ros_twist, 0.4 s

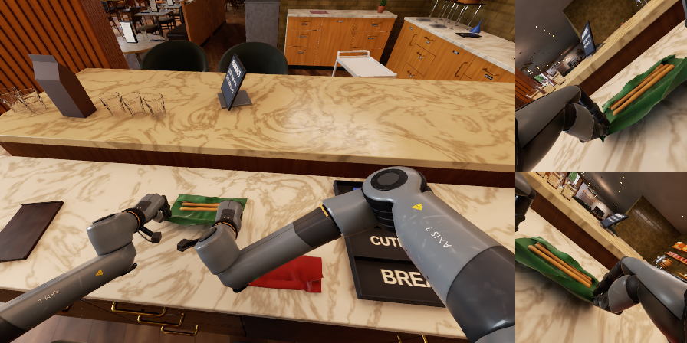R 462 129 73, 29 0 -96, 96 2 29, 0, tips 16 39 124, 24 51 125, 6 51 125, -13 48 121. L 472 345 56, 26 1 -97, -97 0 -26, 0, tips 15 -38 124, 24 -48 124, 6 -50 125, -13 -48 121. Base. Head 6 46. Camera 131 8 644, 69 7 -72, 10 -100 0

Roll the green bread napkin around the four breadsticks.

right_twist: {linear: {x: 0.008, y: 0.000, z: 0.007}, angular: {x: 0.00, y: 0.01, z: 0.00}}
right_gripper: {position: 0.000}
right_thumb: {thumb_x: 0.000, thumb_y: 0.000, thumb_z: 0.000}
right_index: {index_x: 0.000, index_y: 0.000, index_z: 0.000}
right_middle: {middle_x: 0.000, middle_y: 0.000, middle_z: 0.000}
right_ring: {ring_x: 0.000, ring_y: 0.000, ring_z: 0.000}
left_twist: {linear: {x: 0.006, y: 0.001, z: 0.005}, angular: {x: 0.00, y: 0.00, z: 0.00}}
left_gripper: {position: 0.000}
left_thumb: {thumb_x: 0.000, thumb_y: 0.000, thumb_z: 0.000}
left_index: {index_x: 0.000, index_y: 0.000, index_z: 0.000}
left_middle: {middle_x: 0.000, middle_y: 0.000, middle_z: 0.000}
left_ring: {ring_x: 0.000, ring_y: 0.000, ring_z: 0.000}
cmd_vel: {linear: {x: 0.000, y: 0.000}, angular: {z: 0.000}}
head: {pan: 0.00, tilt: 0.00}
